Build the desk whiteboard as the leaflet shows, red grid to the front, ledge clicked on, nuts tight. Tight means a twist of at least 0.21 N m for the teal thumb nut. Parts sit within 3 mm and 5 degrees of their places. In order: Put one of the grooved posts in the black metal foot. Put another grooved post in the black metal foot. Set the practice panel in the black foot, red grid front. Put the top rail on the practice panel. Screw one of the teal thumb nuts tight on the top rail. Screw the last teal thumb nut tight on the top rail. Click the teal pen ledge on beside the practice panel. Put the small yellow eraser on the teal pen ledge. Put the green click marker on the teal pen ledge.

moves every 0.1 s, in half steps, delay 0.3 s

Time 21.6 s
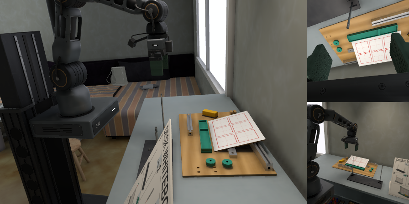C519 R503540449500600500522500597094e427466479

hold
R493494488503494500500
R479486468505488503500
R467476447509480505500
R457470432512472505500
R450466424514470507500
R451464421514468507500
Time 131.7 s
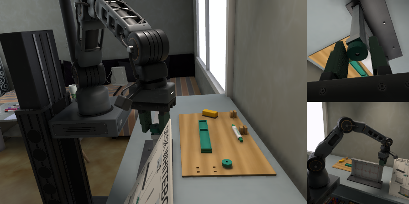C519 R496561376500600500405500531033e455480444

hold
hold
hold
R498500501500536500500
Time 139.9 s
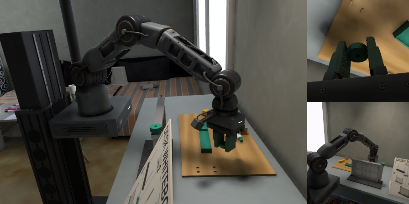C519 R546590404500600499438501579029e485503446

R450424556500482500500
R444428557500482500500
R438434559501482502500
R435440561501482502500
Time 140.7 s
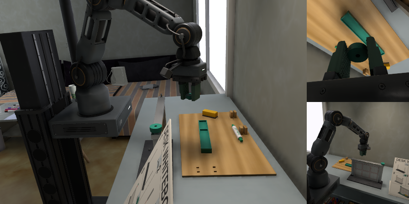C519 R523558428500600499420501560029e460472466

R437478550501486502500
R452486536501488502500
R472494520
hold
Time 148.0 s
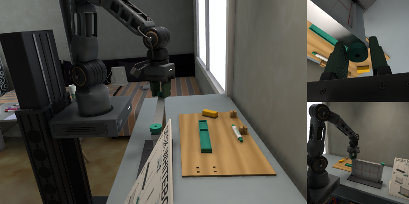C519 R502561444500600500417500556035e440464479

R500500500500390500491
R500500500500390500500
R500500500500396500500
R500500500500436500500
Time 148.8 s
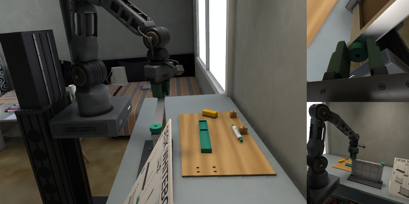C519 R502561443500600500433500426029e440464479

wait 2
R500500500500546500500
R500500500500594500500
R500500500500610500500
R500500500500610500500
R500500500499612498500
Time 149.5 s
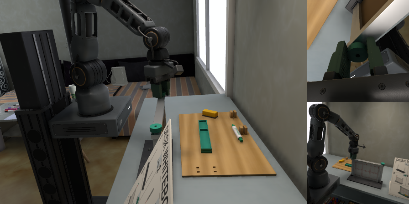C519 R502561443499600500424499435029e440464479

R500500500499612498500
R500500500500610500500
R500500500500610500500
R500498500500610500500
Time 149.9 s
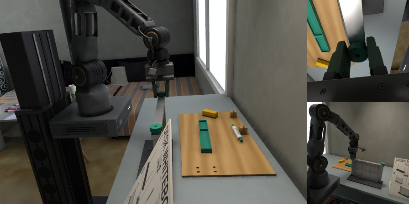C519 R502561444500600500401500513029e440464479

R500498500500612500500
R498498501500610500500
R498498501500610500500
R498498501500610500500
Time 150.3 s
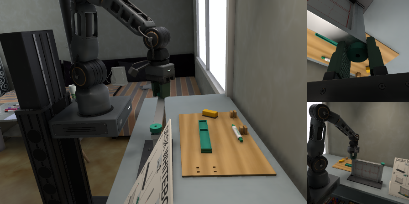C519 R502561443499600500443500582029e440465479

R498498501500612500500
R498498501500612500500
R498498501500610500500
R498498501500610500500
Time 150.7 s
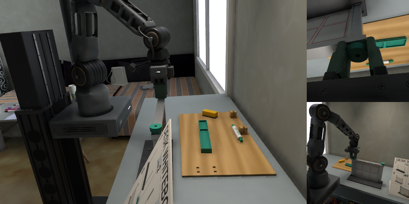C519 R502561443500600500522500597029e440465479

R498498501500610500500
R498498501500610500500
R498498501500610500500
R499498503500610500500
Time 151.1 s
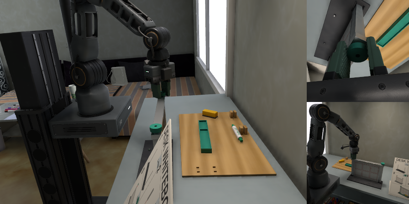C519 R502561443500600500587500548029e440465479

R499498503500610500500
R499498503500610500500
R501498502500612500500
R501498502500612500500
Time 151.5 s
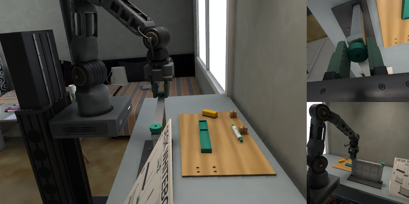C519 R502561443500600500595500468029e440464479

R501498502500612500500
R501498502500610500500
R500498500500602500500
R500498500500566500500
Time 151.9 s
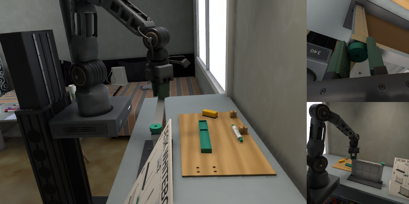C519 R502561443500600500540500408029e440464479

hold
hold
hold
hold
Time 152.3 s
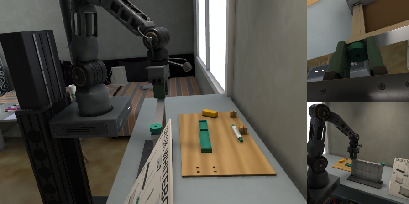C519 R502561443500600500472500404029e440464479

R500498500500500500500
R500496500
hold
hold
R502496499500500500506
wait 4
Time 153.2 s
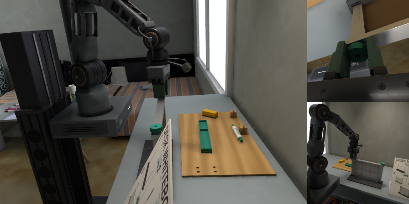C519 R502561443499600500471499404029e440464479

hold
R498500501500476500500
R498500501500430500500
R500500500500400500500
R500500500500390500500
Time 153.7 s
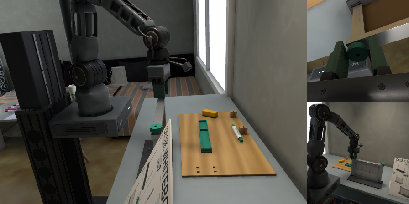C519 R502561443500600500471500404035e440464479

R500500500500390500500
R500500500500390500500
R500500500500390500500
R500500500501388502500
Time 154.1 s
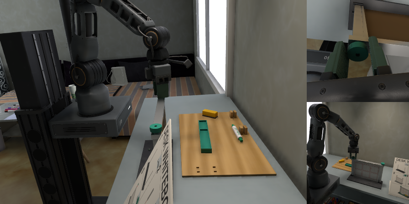C519 R502561443500600499535500406035e440464479

R500500500501388502500
R500500500500390500500
R500500500500390500500
R500500500500390500500
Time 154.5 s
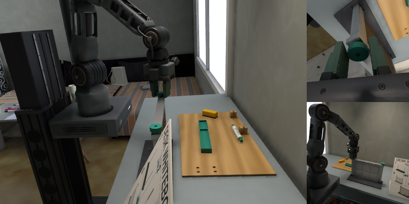C519 R502561443500600500593500463035e440464479

R500500500500390500500
R500500500500390500500
R500500500500390500500
R500500500500390500500
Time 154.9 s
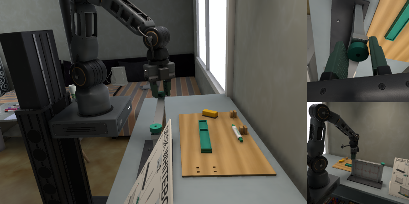C519 R502561443500600500590500544035e440464479

R500500500500390500500
R500500500500388500500
R500500500500388500500
R500500500500390500500
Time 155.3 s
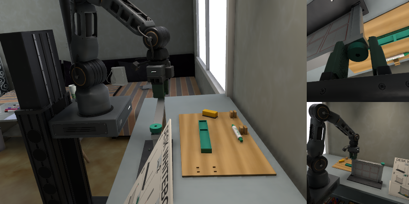C519 R502561443500600500528500596035e440464479

R500500500500390500500
R500500500498390501500
R500500500498390501500
R500500500500388500500
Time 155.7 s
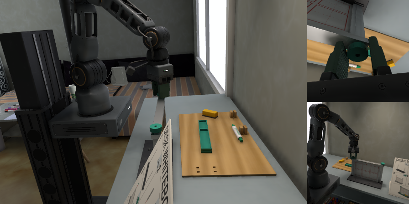C519 R502561443500600500447500585035e440464479

R500500500500388500500
R500500500500390500500
R500500500500390500491
R500500500500390500500
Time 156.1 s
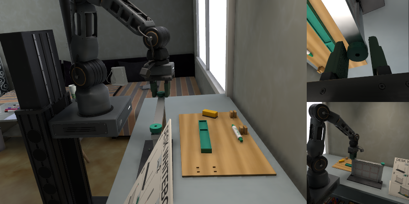C519 R502561443500600499401500517035e440464479

R500500500500414500500
R500500500500458500500
hold
hold
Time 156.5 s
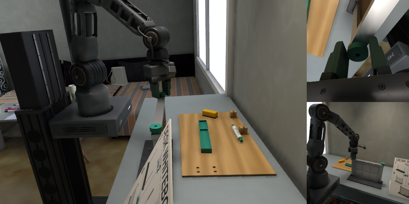C519 R502561443500600500421500439032e440464479

hold
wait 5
R500502500500546500500
R500502500500592500500
R500500500500610500500
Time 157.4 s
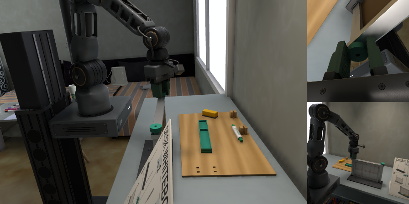C519 R502561443500600500433500426029e440464479

R500500500500610500500
R500500500500610500500
R500500500500612500500
R500500500500612500500
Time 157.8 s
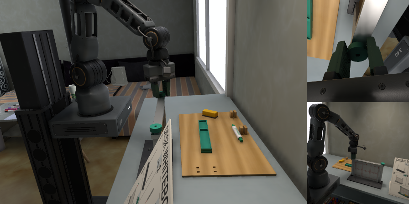C519 R502561443500600499404500471029e440464479

R500500500500612500500
R500500500500610500500
R500500500500610500500
R500500500500610500500
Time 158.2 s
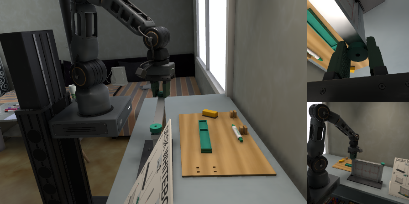C519 R502561443500600500414500552029e440464479

R500500500500610500500
R500500500500610500500
R500500500500612500500
R500500500500610500500
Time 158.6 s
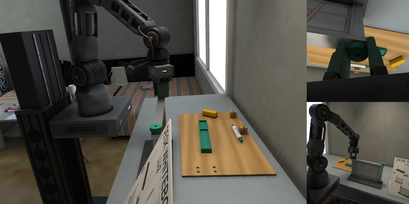C519 R502561443499600500481500598029e440465479

R500500500500610500500
R498500501500612500500
R500500500500612500500
R500500500498610501500
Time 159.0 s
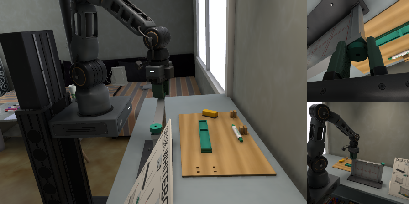C519 R502561443500600500560500580029e441465478

R500500500498610501500
R501500502500612500500
R501500502500612500500
R501500502500610500500
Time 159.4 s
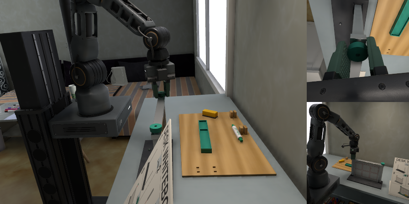C519 R502561443500600500600500510029e440465478

R501500502500610500500
R501500502499610498500
R501500502499612498500
R501500502500610500500
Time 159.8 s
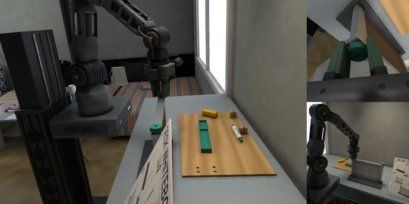C519 R502561443499600500574500432029e440465479

R500500500500604500500
R500500500500566500500
hold
hold
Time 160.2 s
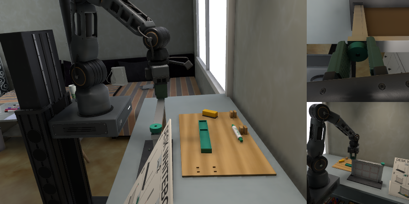C519 R502561443500600500500500400029e440464479

R500500500500500500500
R500500500500500500510
R500500500500500500506
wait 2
R500500500500492500500
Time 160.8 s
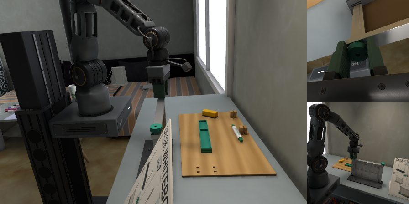C519 R502561443500600500471500404029e440464479

R500500500500454500500
R500500500500412500500
R500500500500394500500
R500500500500390500500
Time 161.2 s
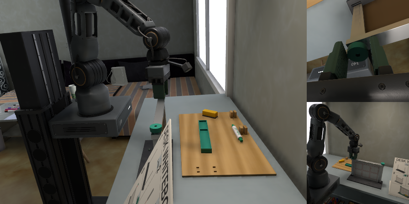C519 R502561443500600500473500404035e440464479

R500498500500390500500
R500498500500390500500
R502500499500388500500
R502500499500390500500
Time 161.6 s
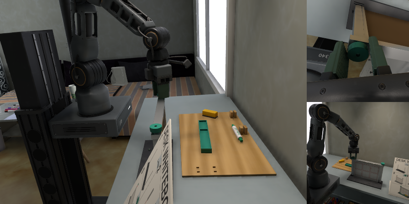C519 R502561443500600500545500411035e440464479

R500500500500390500500
R500500500500390500500
R500500500500390500500
R500500500500390500500
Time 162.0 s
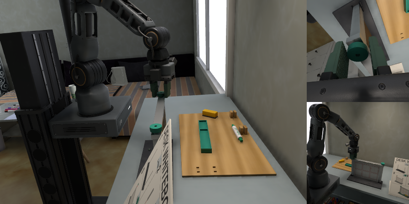C519 R502561443500600500593500463035e440464479

R500500500500388500500
R500500500500390500500
R500500500500390500500
R500500500498390501500
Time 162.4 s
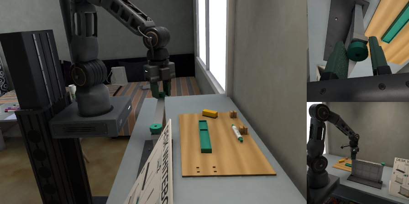C519 R502561443500600500585500553035e440464479

R500500500498390501500
R500500500501388502500
R500500500501388502500
R500500500500390500500
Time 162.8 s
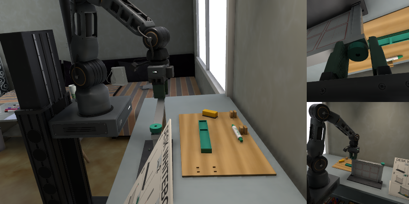C519 R502561443500600499518500598035e440464479

R500500500500390500500
R500500500500388500500
R500500500500390500500
R500500500500390500500
